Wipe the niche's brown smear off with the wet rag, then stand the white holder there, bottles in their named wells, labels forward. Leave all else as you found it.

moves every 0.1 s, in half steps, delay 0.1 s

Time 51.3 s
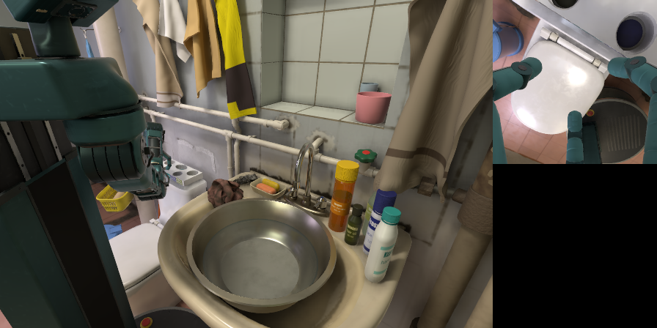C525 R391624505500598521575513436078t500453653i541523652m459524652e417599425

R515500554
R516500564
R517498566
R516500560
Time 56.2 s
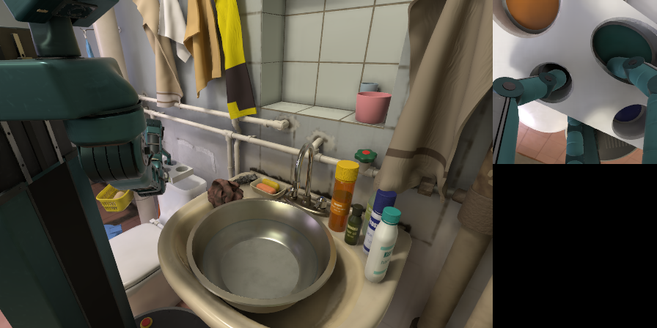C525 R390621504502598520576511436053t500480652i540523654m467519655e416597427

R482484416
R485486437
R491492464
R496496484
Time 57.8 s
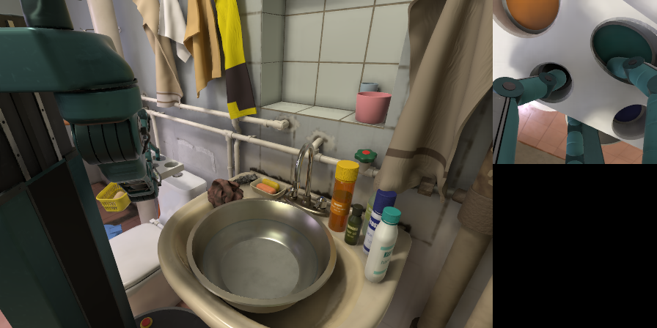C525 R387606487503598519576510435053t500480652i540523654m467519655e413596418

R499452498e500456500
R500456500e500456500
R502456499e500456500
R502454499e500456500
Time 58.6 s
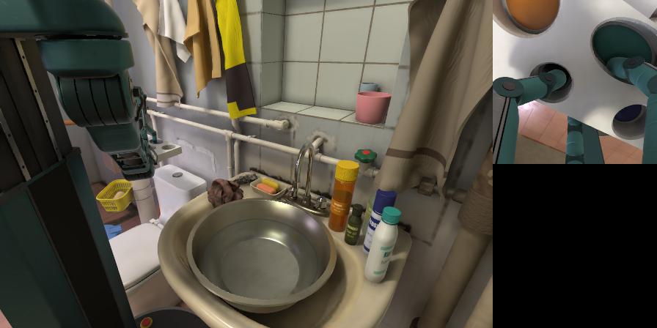C525 R387585487503598519576510435053t500480652i540523654m467519655e413575418

R499456498e500458500
R500456500e500458500
R502458499e500458500
R502454499e500456500
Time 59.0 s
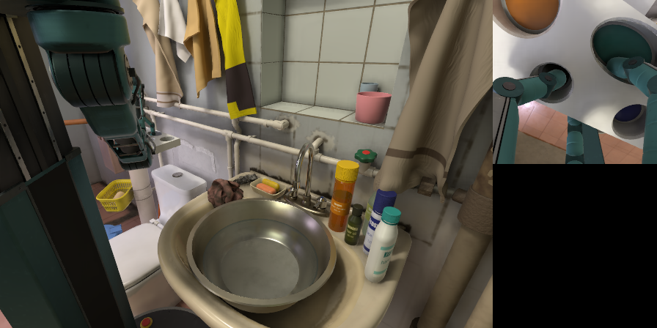C525 R386578487503598518576510435053t500480652i540523654m467519655e413568418

R500456500e500456500
R500452500e498456501
R499456498e500458500
R499456498e500458500
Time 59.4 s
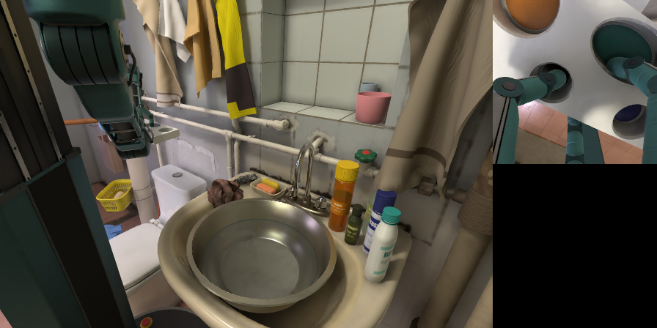C525 R387567487503598519576510435053t500480652i540523654m467519655e413557418

R499456498e500458500
R502456499e500458500
R502456499e500458500
R502456499e500458500
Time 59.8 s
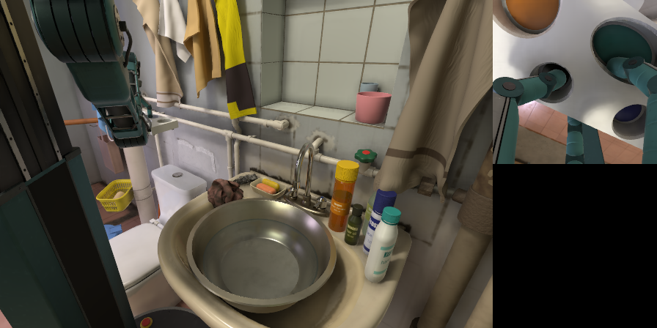C525 R387560487503598518576510435053t500480652i540523654m467519655e413550418

R499456498e500458500
R499454498e498456501
R499456498e500456500
R500454500e500456500
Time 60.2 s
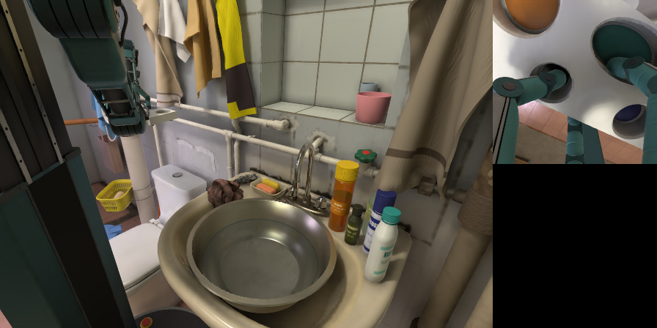C525 R387551487503598518576510435053t500480652i540523654m467519655e413541418

R500454500e500456500
R502452499e499456503
R501454497e500458500
R499458498e500460500
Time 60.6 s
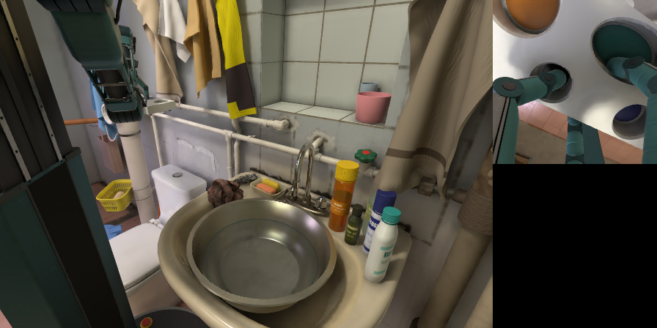C525 R387541487503598518576510435053t500480652i540523654m467519655e413530418

R499464498e501462497
R500472500e501466495
R502480499e502478496
R502488499e501490497
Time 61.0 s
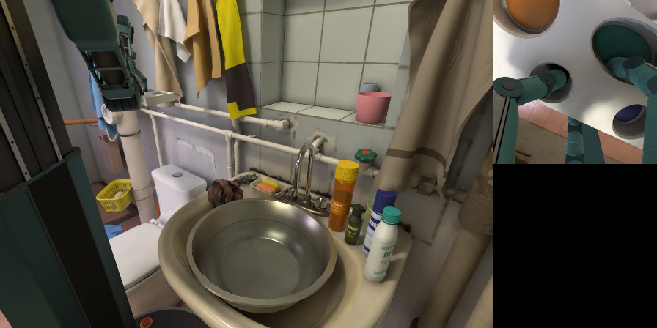C525 R387535487503598519576510435053t500480652i540523653m467519655e414523417

hold
hold
hold
R521498488503498498500
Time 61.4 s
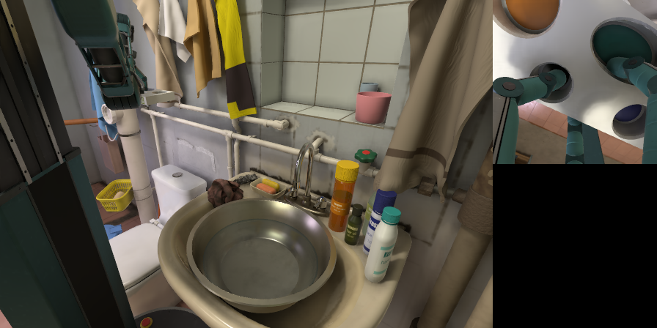C525 R387535487503598519576510435053t500480652i540523654m467519655e414523417

R547498473507498496500
R572502461510500494500
R589502454512500493500
R596504450511498491500
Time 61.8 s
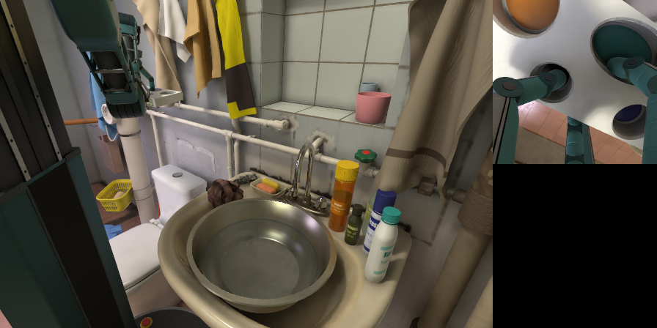C525 R397535482505597524576512437053t500480652i540523654m467519655e418527413

R597504449511498491500
R597504449511498491500
R597506449511498491500
R597506449513498490500
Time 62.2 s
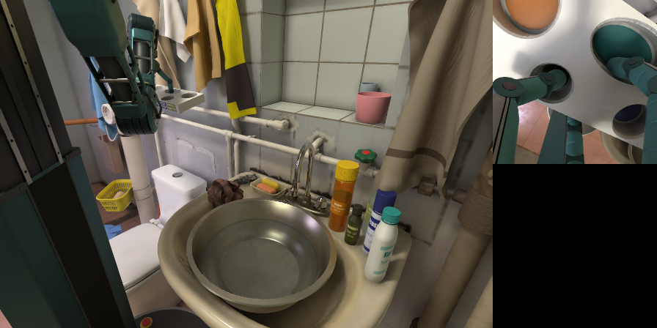C525 R418536471510594533578514439053t500480652i540523654m467519655e428536402

R597506449513500490500
R597504449512500493500
R597504449512500493500
R597506449513498490500
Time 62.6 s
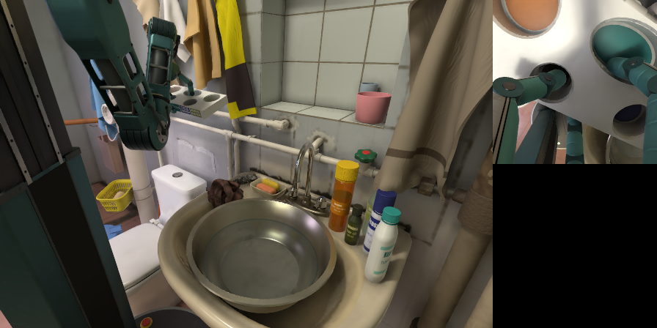C525 R442538459514589543579516441053t500480652i540523654m467519655e438542386

R597506449513498490500
R597504449511500491500
R598504450511500491500
R598506450511498491500
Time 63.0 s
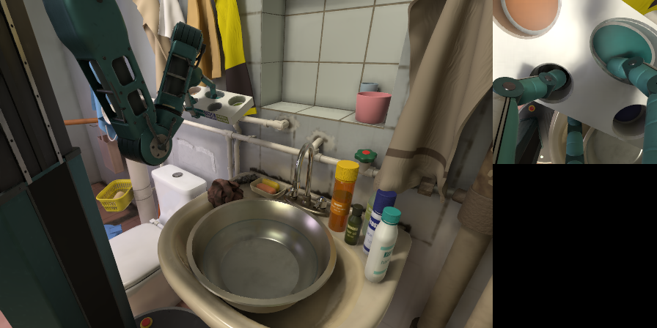C525 R460539450518584551581517443053t500480652i540523654m467519655e441544377

R597508449511498491500
R598506450513500490500
R600504454511502491500
R602500460509502492500
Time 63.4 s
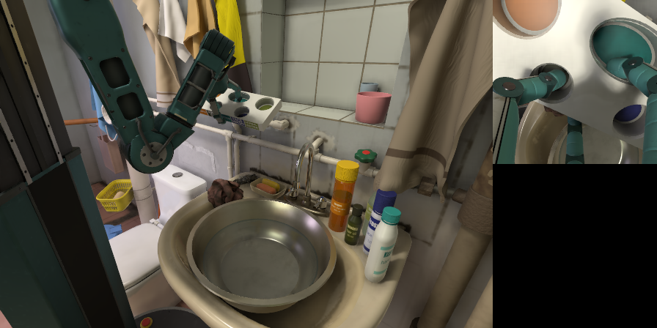C525 R481541440522578559582517446053t500480652i540523654m467519655e443545370

R604498468508502491500
R607494482504506491500
R607488498499510491500
R601478523493512492500
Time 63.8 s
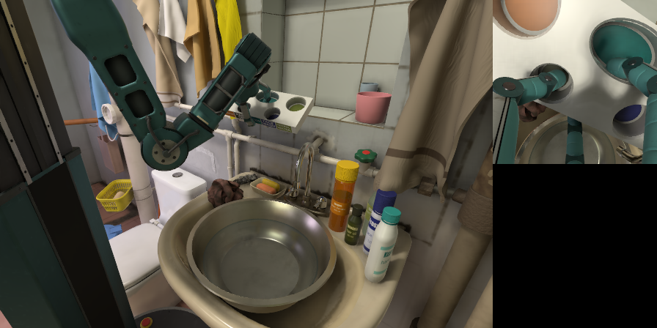C525 R504540434527574562582516445053t500480652i539523654m466519655e453543370

R593472541488514495500
R580472555484514500500
R572478560478512506500
R558484557476508511500
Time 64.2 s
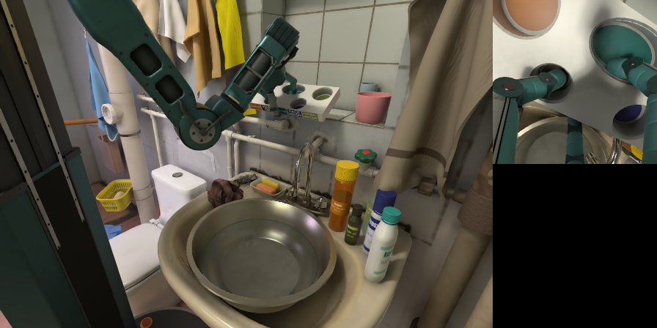C525 R525535445533580550576509436053t500480652i539523654m466519655e474532382

R546490548478504515500
R534496538479500516500
R526498533479498516500
R522498531481498515500
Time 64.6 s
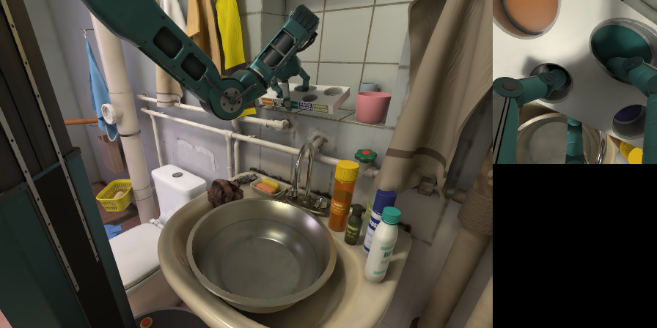C525 R532535452524590537575508434053t500480652i539523654m466519655e483523390

R521500529484498516500
R521500529484498516500
R521500529483498514500
R520502528485498513500
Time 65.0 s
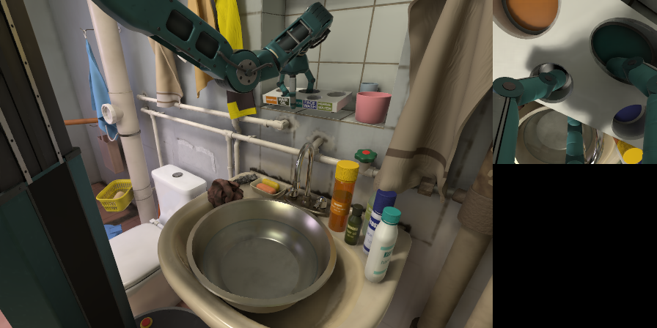C525 R537536459510597524575509434053t500480652i539523654m467519655e493505400

R519508521486498512500
R510516513491498508500
R503518505495500503500
R500514500
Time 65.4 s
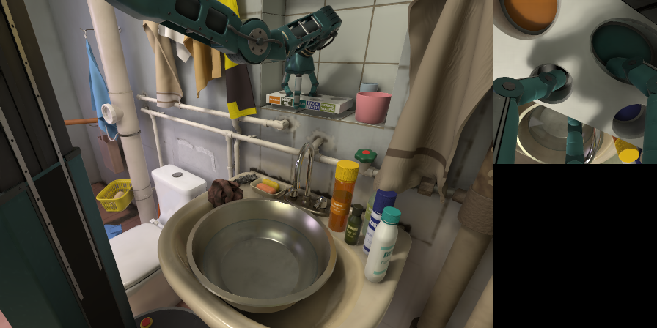C525 R540539462503599517575509434053t500480652i539523654m467519655e497494405

hold
hold
hold
Ri515509500m489506500
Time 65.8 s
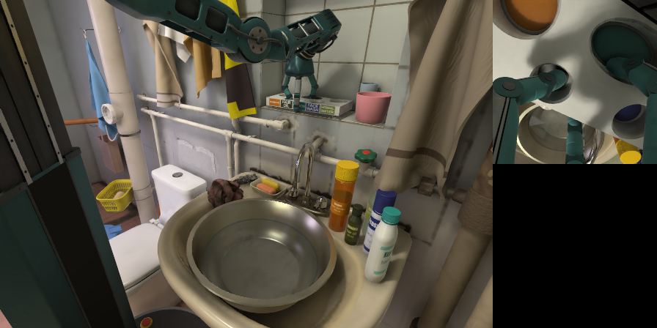C525 R540540462503599516575509434053t500480652i539523654m467519655e497494405

Ri516509500m487507500
Ri516509499m486508500
Ri507504499m494504499
R500502500i499499499m501499498
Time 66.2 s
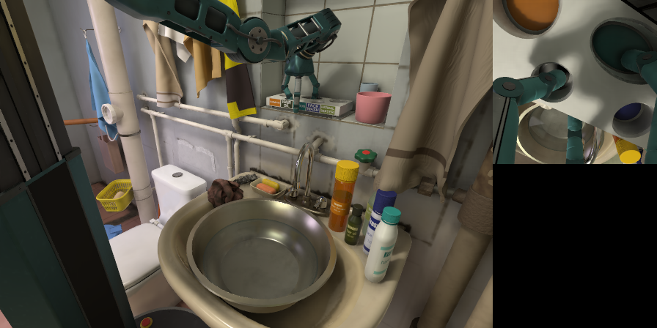C525 R540540462503599516575509434074t500480652i554531653m454526655e497494405

Ri495497499m504498498
hold
Rm502499499
R500500500501500502500
hold
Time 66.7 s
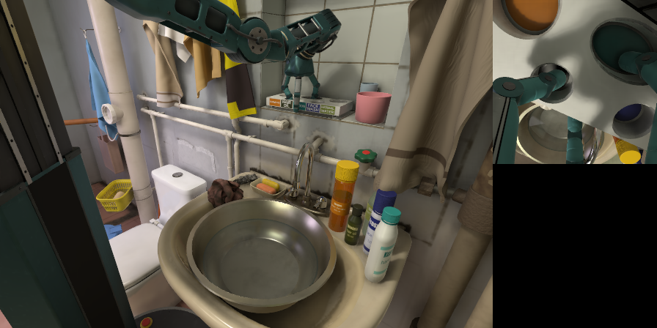C525 R540540462503599516575509434068t500480652i551529652m458524653e497494405

hold
hold
R497476499t500478500i486492500m505497500
R495454496501500497500t500475500i491495500m501500500
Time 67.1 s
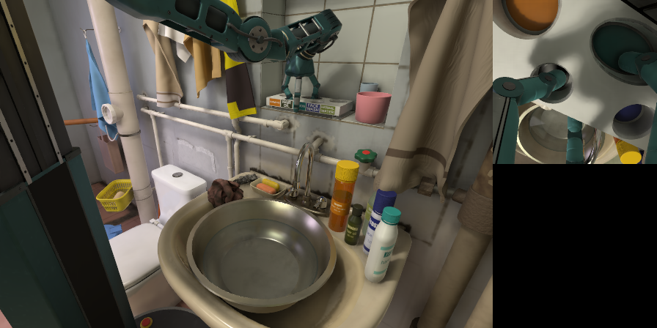C525 R540540462502599517575510434068t500480652i550529652m459524653e497494405

R491454489508500491500t500475500i496498500m497502500
R482470480516500484500
R478482473521500476500m497502500
R474486471524500473500
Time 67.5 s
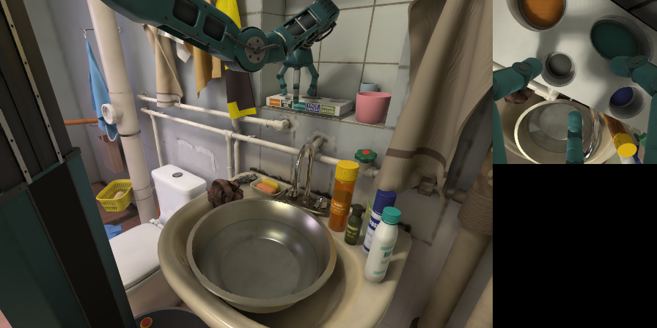C525 R538532461509597522575508434081t500452653i543525652m458524653e495501402

R476488470525500472500
R477488467526500473500
R481492455527504475500
R487498441527508478500
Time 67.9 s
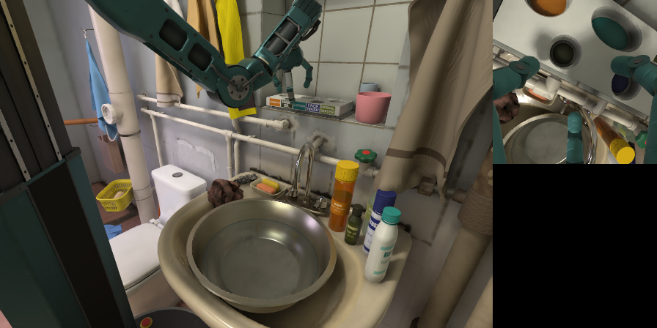C525 R533528454530586542576505435083t500451653i544525652m457525653e483522390

R504512422520516491500
R520524406511524507500
R530532400505526518500
R535536399503528521500
